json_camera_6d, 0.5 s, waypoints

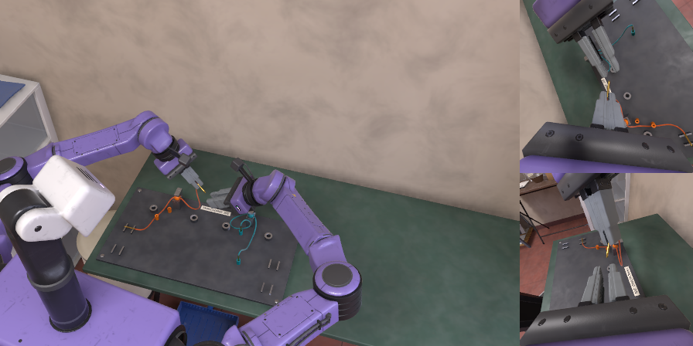R -121 72 1392, -78 16 60, 36 -67 65, 14. L -171 24 1399, 47 62 63, -74 66 -10, 2. Base. Camera 1196, 4 -68 -73
{"right": {"position": [-0.121, 0.072, 1.392], "rotation": [-0.509, -0.721, -0.470, 0.359, -0.674, 0.646], "gripper": 0.014}, "left": {"position": [-0.171, 0.024, 1.399], "rotation": [0.476, 0.424, -0.770, -0.744, 0.661, -0.096], "gripper": 0.002}, "base": [0.000, 0.000, 0.000]}

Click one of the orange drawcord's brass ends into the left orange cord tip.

{"right": {"position": [-0.147, 0.091, 1.419], "rotation": [-0.414, -0.759, -0.503, 0.420, -0.649, 0.634], "gripper": 0.014}, "left": {"position": [-0.227, 0.026, 1.428], "rotation": [-0.240, 0.940, -0.241, -0.880, -0.105, 0.463], "gripper": 0.000}, "base": [0.000, 0.000, 0.000]}
